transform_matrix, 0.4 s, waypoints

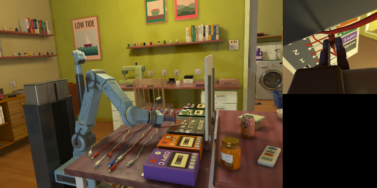R 633 -53 84, 85 49 -19, -50 86 0, 11. Base. Camera 853 -972 392, -37 91 -19, 93 36 -7
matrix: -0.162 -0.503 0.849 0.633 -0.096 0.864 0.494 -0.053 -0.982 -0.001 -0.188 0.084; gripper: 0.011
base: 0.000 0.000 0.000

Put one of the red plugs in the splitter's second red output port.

matrix: -0.162 -0.503 0.849 0.633 -0.096 0.864 0.494 -0.053 -0.982 -0.001 -0.188 0.072; gripper: 0.000
